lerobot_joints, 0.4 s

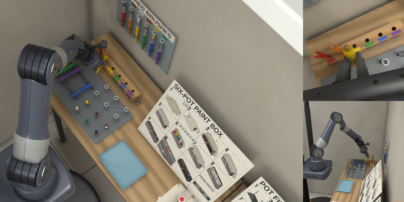R joints -35 39 92 -45 34 79, 542 229 136, 53 -11 -84, -17 -98 2, 14. Torso joints 510. Base. Camera 8 -443 1509, 37 27 -89, 74 -66 11
{"j1.pos": -34.8, "j2.pos": 39.2, "j3.pos": 91.5, "j4.pos": -45.2, "j5.pos": 33.6, "j6.pos": 79.5, "grip.pos": 12, "t1.pos": 510.2, "forward.pos": 0.0, "left.pos": 0.0, "turn_left.pos": 0.0}

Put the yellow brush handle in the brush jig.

{"j1.pos": -36.4, "j2.pos": 39.8, "j3.pos": 94.5, "j4.pos": -70.8, "j5.pos": 33.7, "j6.pos": 105.3, "grip.pos": 0, "t1.pos": 510.2, "forward.pos": 0.0, "left.pos": 0.0, "turn_left.pos": 0.0}
